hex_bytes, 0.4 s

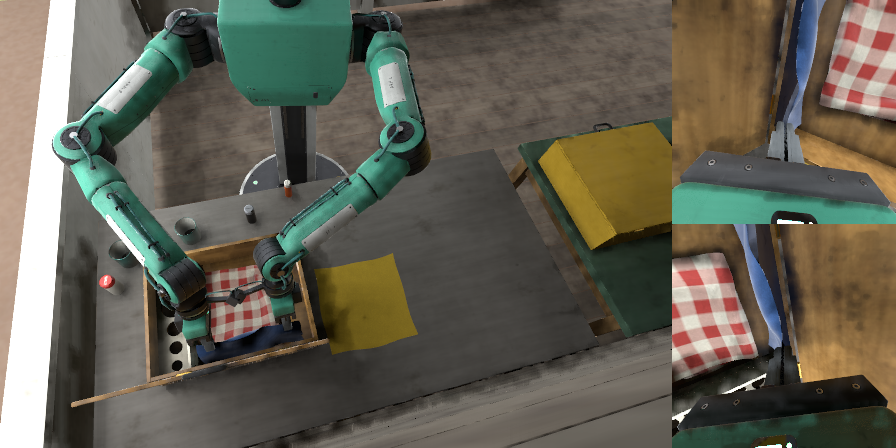R -244 943 163, 12 89 -44, 22 -46 -86, 2. L -66 944 213, 11 89 -44, -23 45 86, 2. Base. Camera 1092, 5 89 46, 100 -6 0

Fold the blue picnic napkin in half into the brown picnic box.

8055337F594F7EA7F9F917F5ACE8056B17FA815F91800800800
